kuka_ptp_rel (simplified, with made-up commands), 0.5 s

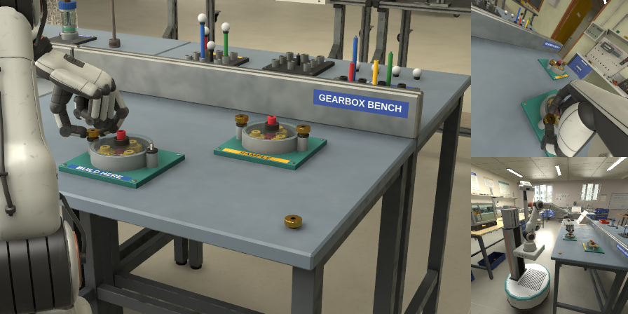R joints -53 15 94 -70 101 83, 489 324 45, 4 -3 -100, 61 -79 5, 8, tips 21 46 154, 27 87 156, 9 64 89, -14 61 79, -31 59 72. Torso joints 328. Base. Camera -458 -687 536, 76 53 -36, 57 -82 0

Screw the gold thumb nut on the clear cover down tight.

PTP_REL {A1 0.08, A2 0.76, A3 -0.97, A4 -0.33, A5 1.49, A6 0.48}
GRIP(0.0)
